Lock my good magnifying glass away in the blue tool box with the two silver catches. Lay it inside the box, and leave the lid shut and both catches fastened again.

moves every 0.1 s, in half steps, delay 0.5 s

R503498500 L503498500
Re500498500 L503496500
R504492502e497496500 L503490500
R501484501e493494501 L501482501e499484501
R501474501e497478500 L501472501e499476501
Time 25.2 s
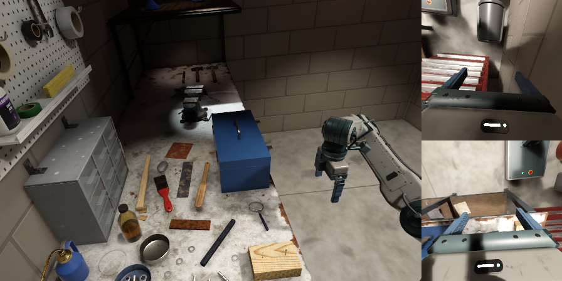C533 R582656407500600500507500400110e634641469 L539656122500600500507500400110e618597166

R501466501e499466501 L501464501e499466501
R503456500e500458500 L503456500e499458501
R503448500e504444499 L503448500e499450501
R503440500e520420495 L503440500e499444501
R503432500e540390491 L501432501e497442503
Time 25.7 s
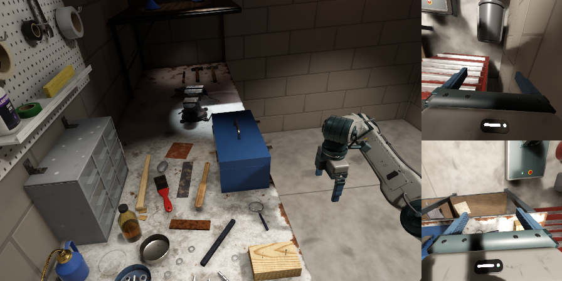C533 R582654407500600500507500400110e634640469 L539655122500600500507500400110e618597166

R504430502e542388489 L503430500e496440504
R504436502e523412493 L504434502e497442503
R501442501e506436497 L503442500e499446501
R499444501e506436497 L501442501e499446501
R499446501e500446500 L500444503e497446500
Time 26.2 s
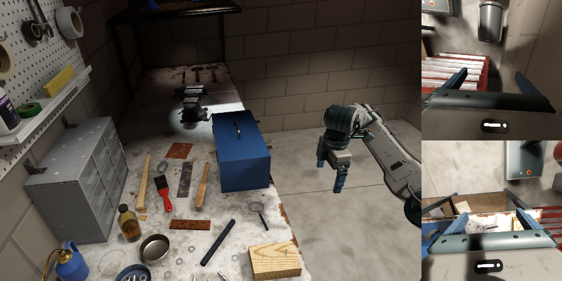C533 R582644407500600500507500400110e635630468 L539645122500600500507500400110e618588166

R501444501e500444500 L501442501e499446501
R504442502e500444500 L503442500e499446501
R504444502e499446501 L503444500e497446500
R503444500e504440499 L503442500e499446501
R503446500e500444500 L503444500e497446500
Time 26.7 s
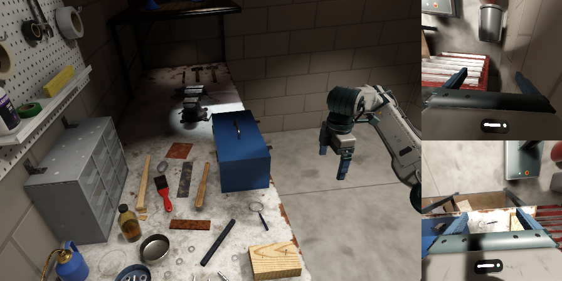C533 R581630407500600500507500400110e640609467 L539631122500600500507500400110e618573166

R503446500e497448500 L501444501e497446500
R503444500e500444500 L503442500e499446501
R501444501e499446501 L503444500e499446501
R503442503e504438499 L503440500e499444501
R504444502e501442499 L503442500e499446501
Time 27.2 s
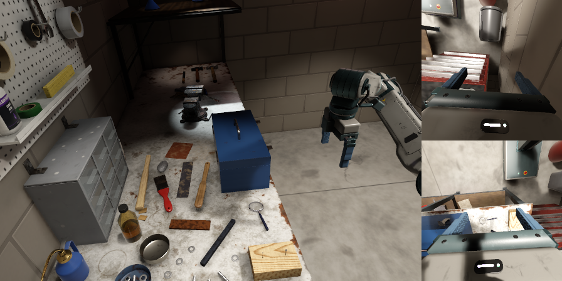C533 R582619407500600500507500400110e641597467 L539619122500600500507500400110e618562166

R503444500e501444499 L501444501e499446501
R503444500e500442500 L503442503e499444501
R501444501e496450501 L503444503e497444500
R503444503e499446501 L503442500e499444501
R503446503e496452501 L503444500e497446500
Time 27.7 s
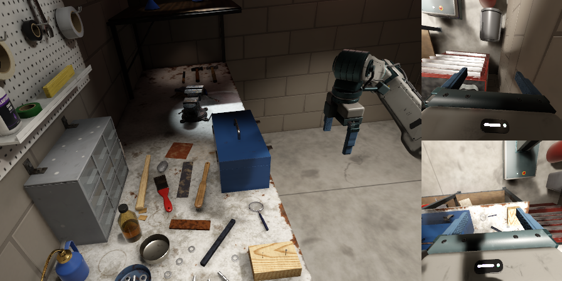C533 R582609407500600500507500400110e640589467 L539609122500600500507500400110e618553166

R504444502e501442499 L503444500e497446500
R503444500e501442499 L503444500e499446501
R503444500e500444500 L503444500e497446500
R503446500e496450501 L503444500e497446500
R503444500e500446500 L503442503e499446501
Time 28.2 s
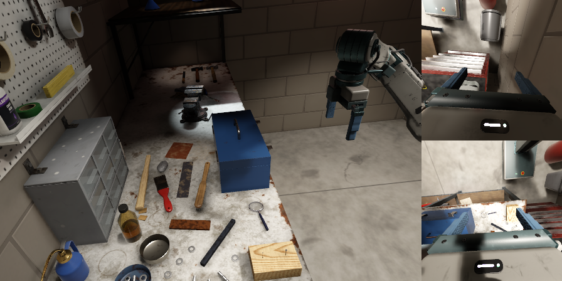C533 R581596407500600500507500400110e640575467 L539597122500600500507500400110e618539166

R503444503e501442499 L503442503e499444501
R503444503e501442499 L503442503e499446501
R504444502e501442499 L503442500e497446500
R504446502e496450501 L503444500e497446500
R503444500e500446500 L503444500e497446500
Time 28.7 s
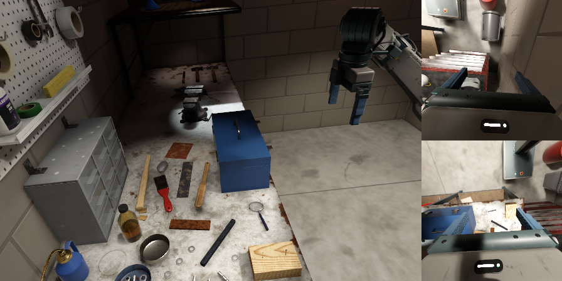C533 R582586407500600500507500400110e640566467 L539587122500600500507500400110e618530166

R503448500e490458504 L503446500e497446500
R501452501e473482509 L503450500e499448499
R504460502e453510510 L503458500e499454499
R503470503e464510508 L503468503e499464499
R503478503e481498503 L501478504e499476499
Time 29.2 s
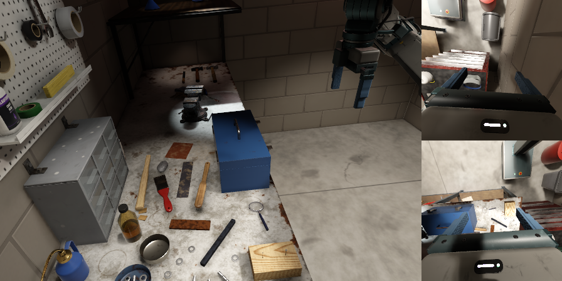C533 R582573407500600500507500400110e640553467 L539574122500600500507500400110e618516166

L503486503
hold
hold
hold
hold
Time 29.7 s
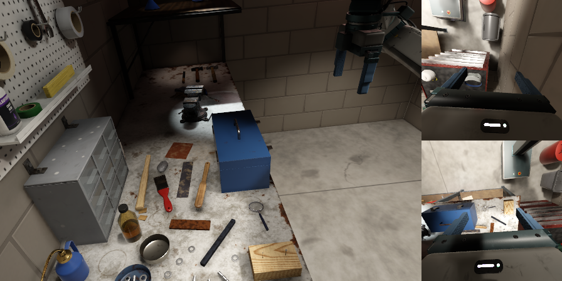C533 R581566407500600500507500400110e634552469 L539567122500600500507500400110e618508166

hold
hold
R503500500
R503502497497500497500
R505504493493502493500
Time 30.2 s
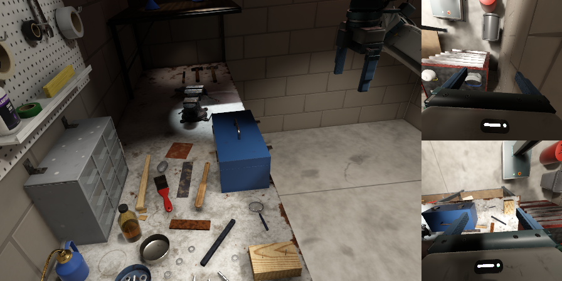C533 R582565407500600500507500400110e634551469 L539566122500600500507500400110e618507166

R504508486486502488500
R502514482482504484500
R500518476478504479500
R500520470473506473500
R502522463469508466500
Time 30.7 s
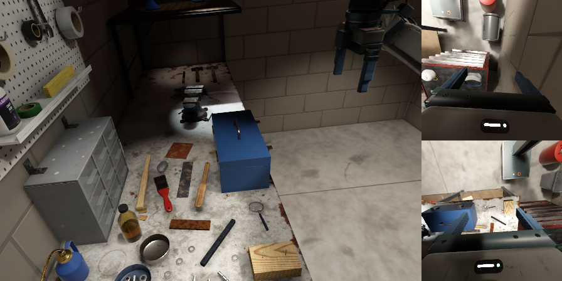C533 R581565407501600500507500400110e635550468 L539566122500600500507500400110e618507166

R504520459465512461500
R505520455463516456500e473532500
R504516453459518451500e463554501
R498516453456522445500e466556501
R492512456455524441500e476548500
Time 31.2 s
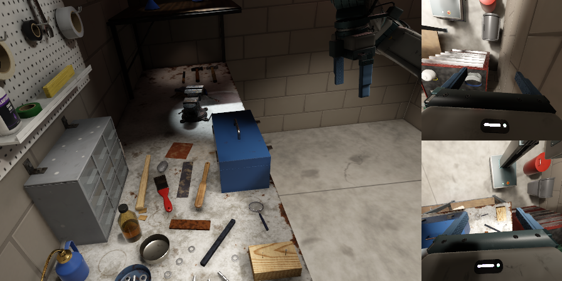C533 R581569401518597483502482402110e630553469 L539566122500600500507500400110e618507166

R488510457455528435500e483550499
R484506461453532430500e483554499
R476504468453534424500e493560498
R467504476455538420500e496560496
R454508485456540416500e502562496
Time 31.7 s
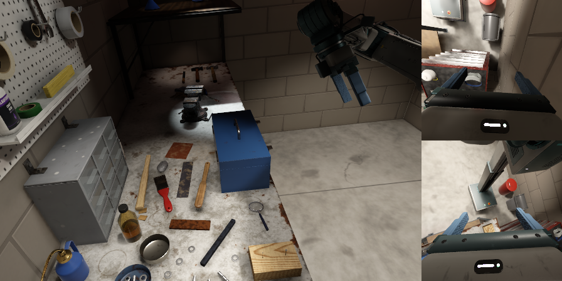C533 R581573391545575452478458412110e625560469 L539566122500600500507500400110e618507166

R442516498456542413500
R433526512458544409500
R425538527458544406500
R421552541460544404500
R421570555460544404500
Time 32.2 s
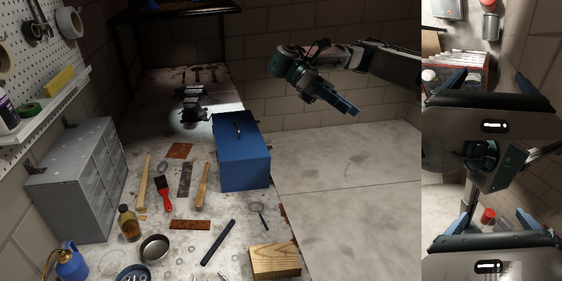C533 R574575384557524422434457439110e623572468 L539566122500600500507500400110e619507166

R424588568461546403500
R431606581462546405500
R441620593465544408500
R457634601466544409500
R473644608468542413500
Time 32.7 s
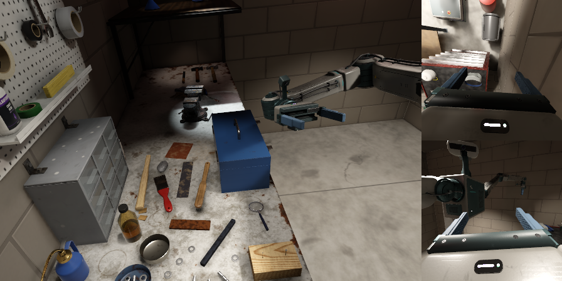C533 R558584390526467409404502472110e629585467 L539566122500600500507500400110e619507166

R491650613468542416500
R508652617469542423500
R525648615471542429500
R541642611474540435500
R553632606476536441500
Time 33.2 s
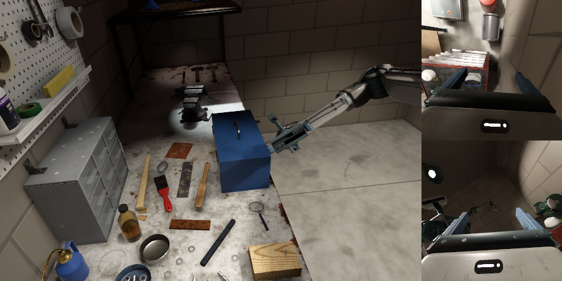C533 R546609409466447423420560494110e642592465 L539566122500600500507500400110e618507166

R560622599479534447500
R565608590481532452500
R565594581484530458500
R562578568485526465500
R554562557489520473500
